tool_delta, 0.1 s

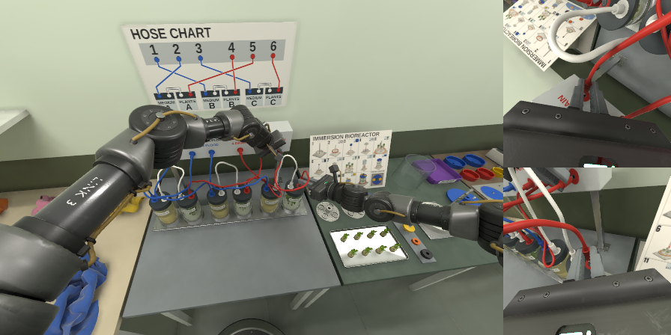R 213 583 511, -59 39 71, 77 0 64, 12. L 111 500 597, 48 75 45, -81 58 -10, 12. Base. Head 0 45. Camera 782, 0 70 71, 100 0 0

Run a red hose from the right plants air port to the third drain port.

R492500503500500500492 L492501503500500500495 B500500500
